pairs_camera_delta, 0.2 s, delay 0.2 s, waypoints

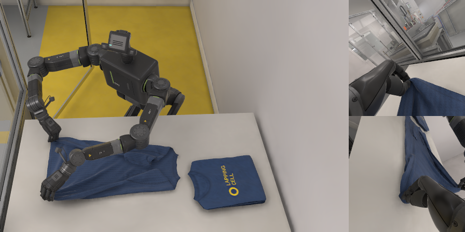R -644 115 2010, -21 70 68, 86 46 -21, 0, tips 13 52 123, 21 47 125, 2 47 125, -13 47 122, -28 48 109. L -576 359 1700, -35 82 45, 56 -20 80, 0, tips 14 -45 121, 17 -59 126, 4 -56 125, -12 -50 122, -27 -53 109. Base. Camera 2465, 8 -65 -76

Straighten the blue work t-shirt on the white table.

R: position x=-1 y=+1 z=+3 rotation rx=+0.1 ry=+0.0 rz=+0.0 grip=+1 thumb thumb_x=+6 thumb_y=+27 thumb_z=-16 index index_x=-3 index_y=-18 index_z=-10 middle middle_x=+3 middle_y=-9 middle_z=-5 ring ring_x=+0 ring_y=+1 ring_z=+0 little little_x=+0 little_y=+0 little_z=+0 | L: position x=-5 y=-9 z=+8 rotation rx=-0.3 ry=+0.0 rz=+0.6 thumb thumb_x=+4 thumb_y=-22 thumb_z=-11 index index_x=+3 index_y=+21 index_z=-9 middle middle_x=+0 middle_y=+8 middle_z=-3 ring ring_x=+0 ring_y=+0 ring_z=+0 little little_x=+0 little_y=+0 little_z=+0 | base forward=+0 left=+0 turn_left=+0.0
